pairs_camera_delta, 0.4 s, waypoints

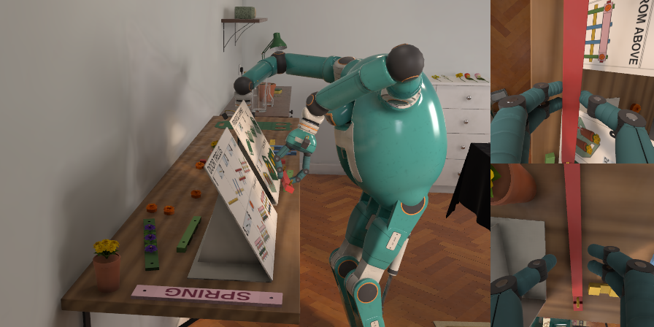R -10 -72 2156, -1 97 23, -4 -23 97, 39, tips 0 -29 145, 12 27 147, -12 27 147. L 121 39 1620, -40 91 12, -92 -39 -5, 16, tips 0 16 144, 12 -17 146, -12 -17 146. Base. Camera 582, 1 -96 -27

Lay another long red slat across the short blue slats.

R: position x=+1 y=+55 z=+19 rotation rx=-0.4 ry=+0.0 rz=-0.1 grip=-1 thumb thumb_x=+0 thumb_y=+0 thumb_z=+0 index index_x=+0 index_y=+0 index_z=+0 middle middle_x=+0 middle_y=+0 middle_z=+0 | L: position x=+0 y=-2 z=+0 rotation rx=-0.3 ry=-0.1 rz=+0.7 grip=-15 thumb thumb_x=+0 thumb_y=-19 thumb_z=-9 index index_x=+0 index_y=+17 index_z=-7 middle middle_x=+0 middle_y=+17 middle_z=-7 | base forward=+0 left=+0 turn_left=+0.0
